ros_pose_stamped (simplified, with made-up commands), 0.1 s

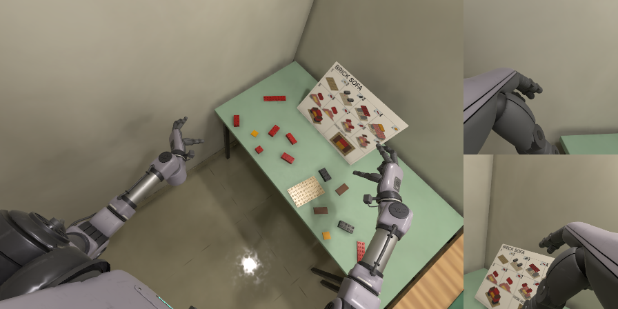R 685 -226 338, 53 54 -66, 82 -12 56, 96, tips 15 -12 123, 26 105 124, 5 106 125, -11 40 66, -27 38 60. L 463 401 247, 83 -5 -56, -23 -94 -25, 96, tips 15 12 123, 26 -105 124, 5 -106 125, -16 -106 122, -40 -102 103. Base. Camera 206 31 1049, 30 20 -93, 56 -83 0
right_pose: {position: {x: 0.6854, y: -0.2258, z: 0.3377}, orientation: {x: 0.624, y: 0.663, z: 0.413, w: 0.007}}
right_gripper: {position: 0.0960}
right_thumb: {thumb_x: 0.0150, thumb_y: -0.0123, thumb_z: 0.1230}
right_index: {index_x: 0.0259, index_y: 0.1055, index_z: 0.1244}
right_middle: {middle_x: 0.0050, middle_y: 0.1064, middle_z: 0.1253}
right_ring: {ring_x: -0.0113, ring_y: 0.0401, ring_z: 0.0661}
right_little: {little_x: -0.0271, little_y: 0.0379, little_z: 0.0597}
left_pose: {position: {x: 0.4627, y: 0.4013, z: 0.2465}, orientation: {x: -0.868, y: 0.164, z: -0.465, w: 0.057}}
left_gripper: {position: 0.0960}
left_thumb: {thumb_x: 0.0150, thumb_y: 0.0120, thumb_z: 0.1231}
left_index: {index_x: 0.0259, index_y: -0.1054, index_z: 0.1244}
left_middle: {middle_x: 0.0050, middle_y: -0.1062, middle_z: 0.1253}
left_ring: {ring_x: -0.0161, ring_y: -0.1064, ring_z: 0.1217}
left_little: {little_x: -0.0397, little_y: -0.1020, little_z: 0.1032}
base: {forward: 0.0000, left: 0.0000, turn_left: 0.000}

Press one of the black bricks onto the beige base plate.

right_pose: {position: {x: 0.6506, y: -0.2632, z: 0.3262}, orientation: {x: 0.613, y: 0.720, z: 0.325, w: -0.003}}
right_thumb: {thumb_x: 0.0150, thumb_y: -0.0120, thumb_z: 0.1231}
right_index: {index_x: 0.0259, index_y: 0.1054, index_z: 0.1244}
right_ring: {ring_x: -0.0115, ring_y: 0.0401, ring_z: 0.0664}
right_little: {little_x: -0.0268, little_y: 0.0379, little_z: 0.0596}
left_pose: {position: {x: 0.4627, y: 0.4007, z: 0.2464}, orientation: {x: -0.868, y: 0.164, z: -0.465, w: 0.057}}
base: {forward: 0.0002, left: -0.0003, turn_left: 0.000}
